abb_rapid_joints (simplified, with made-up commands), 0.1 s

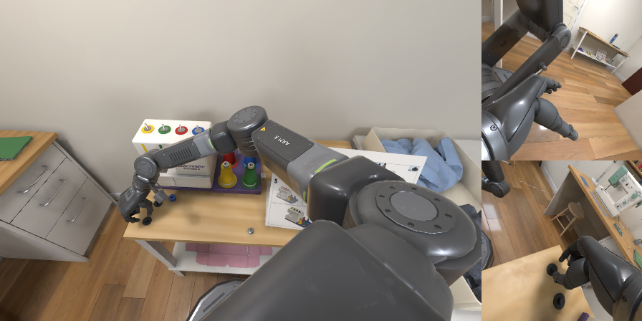R joints 74 14 -104 68 110 -38 -48, 477 46 802, 0 0 -100, 4 100 0, 13, tips 15 26 124, 16 66 125, 7 44 74, -10 40 66, -21 39 59. L joints -2 17 -26 31 41 -94 -107, -82 335 539, -77 44 -47, 51 86 -3, 96, tips 15 12 123, 21 -106 124, 4 -106 125, -13 -107 122, -28 -104 102. Torso joints 331. Base. Head -37 49. Camera 61 -46 1419, 51 -40 -76, -61 -80 1
T_ROB_R: MoveAbsJ [74.4,14.1,-103.9,68.1,110.0,-38.3,-48.1], v10, fine, tool0;
T_ROB_R: g_MoveTo 13.4;
T_ROB_R: Set_thumb [15.3,26.4,123.9];
T_ROB_R: Set_index [15.8,65.9,124.9];
T_ROB_R: Set_middle [6.5,43.8,74.1];
T_ROB_R: Set_ring [-9.7,40.4,66.0];
T_ROB_R: Set_little [-21.4,38.6,59.3];
T_ROB_L: MoveAbsJ [-2.0,17.4,-26.0,30.9,40.5,-93.7,-106.9], v10, fine, tool0;
T_ROB_L: g_MoveTo 96.0;
T_ROB_L: Set_thumb [15.0,12.0,123.1];
T_ROB_L: Set_index [21.1,-105.7,124.2];
T_ROB_L: Set_middle [4.0,-106.2,125.3];
T_ROB_L: Set_ring [-12.6,-106.9,121.5];
T_ROB_L: Set_little [-28.2,-104.4,102.2];
Set_torso [331.2];
Set_base [0.0,0.0,0.0];
Set_head [-37.2,48.7];

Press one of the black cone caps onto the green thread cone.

T_ROB_R: MoveAbsJ [74.4,14.1,-103.9,67.9,109.9,-38.3,-48.1], v10, fine, tool0;
T_ROB_R: g_MoveTo 12.2;
T_ROB_R: Set_thumb [15.3,25.6,123.9];
T_ROB_R: Set_index [14.9,67.7,124.9];
T_ROB_R: Set_middle [6.5,43.9,74.0];
T_ROB_R: Set_ring [-9.7,40.4,66.1];
T_ROB_R: Set_little [-20.9,38.6,58.9];
T_ROB_L: MoveAbsJ [-1.9,17.4,-26.1,30.8,40.5,-93.7,-106.9], v10, fine, tool0;
Set_base [0.3,0.0,0.0];
